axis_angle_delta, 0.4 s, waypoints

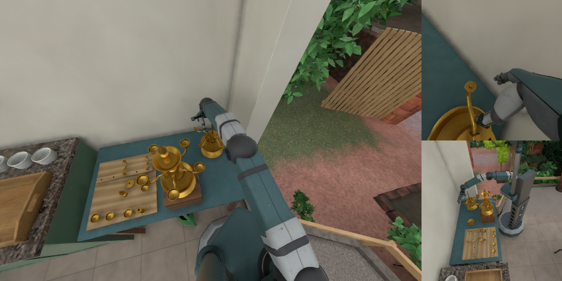R 418 644 176, -11 -21 -97, 48 85 -24, 96, tips 16 6 124, 23 119 118, 4 121 123. Base. Head 40 56. Camera -6 219 895, 43 36 -83, 64 -77 0

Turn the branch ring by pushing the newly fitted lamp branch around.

position: -0.6 -0.1 0.0; rotation: -0.22 -0.21 0.95 0.2; thumb: -0.3 -0.1 0.0; index: 0.1 0.0 0.0; middle: 0.0 0.0 0.0
base: 0.0 0.0 0.0
